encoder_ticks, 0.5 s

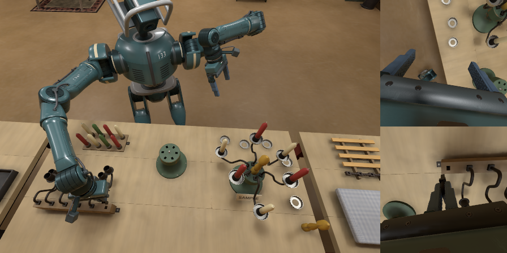R joints 107 26 -123 48 -62 80 24, 627 -285 146, 4 0 -100, -14 -99 -1, 8. L joints 152 61 -114 132 -72 104 109, 328 286 311, 30 30 -91, 72 -69 1, 110. Torso joints 338. Base. Camera 851 -12 846, -54 16 -83, 27 96 1
3263,2343,649,2596,1339,2959,2319,8,3780,2743,752,3548,1230,3234,3286,110,338,0,0,2048

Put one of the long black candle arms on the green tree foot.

3298,2331,712,2693,1319,2994,1947,0,3780,2744,752,3549,1231,3234,3286,110,338,0,0,2048
